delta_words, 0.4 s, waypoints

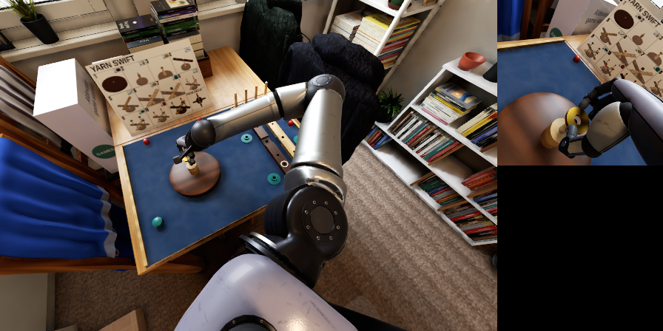R -218 530 345, -17 97 -17, -68 1 74, 17, tips 13 17 91, 14 57 92, 5 37 56, -8 35 50. Base. Head -52 59. Camera 665, 0 86 51, 100 0 0

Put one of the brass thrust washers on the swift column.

R right 1 down 24 tipaway 0 close 2t499501500i500497499m500500500r500500499 B500500500 E500500
